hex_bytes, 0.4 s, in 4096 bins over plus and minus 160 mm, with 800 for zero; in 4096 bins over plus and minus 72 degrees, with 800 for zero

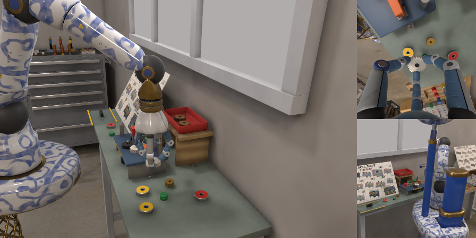R -64 395 683, 1 100 -1, 86 -2 -51, 33, tips 0 -23 146, 22 13 146, -21 13 146. Base. Camera 502, 1 37 93, 100 -2 0

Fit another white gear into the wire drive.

A904017047FD7FFC0FDED800800800800800800800800800800800800
